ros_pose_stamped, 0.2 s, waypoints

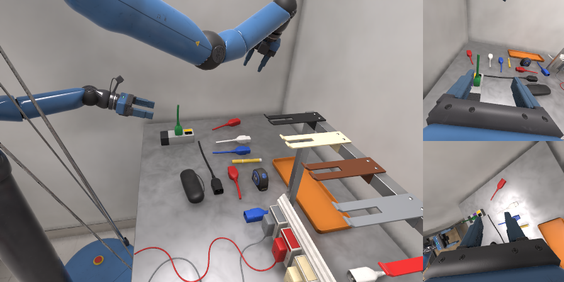R 712 -259 1162, 11 44 -89, 45 -82 -35, 48. L 424 22 996, 67 -67 -31, -71 -71 0, 82. Base. Camera -142 -697 1441, 67 49 -56, 60 -80 1
right_pose: {position: {x: 0.7121, y: -0.2591, z: 1.1623}, orientation: {x: -0.948, y: -0.216, z: -0.105, w: 0.207}}
right_gripper: {position: 0.0483}
left_pose: {position: {x: 0.4241, y: 0.0219, z: 0.9962}, orientation: {x: 0.748, y: -0.309, z: 0.543, w: 0.225}}
left_gripper: {position: 0.0820}
base: {forward: 0.0000, left: 0.0000, turn_left: 0.000}

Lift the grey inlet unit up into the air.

right_pose: {position: {x: 0.7104, y: -0.2584, z: 1.1637}, orientation: {x: -0.948, y: -0.216, z: -0.106, w: 0.206}}
left_pose: {position: {x: 0.4226, y: 0.0225, z: 0.9969}, orientation: {x: 0.748, y: -0.309, z: 0.543, w: 0.225}}
base: {forward: 0.0248, left: -0.0091, turn_left: 0.036}
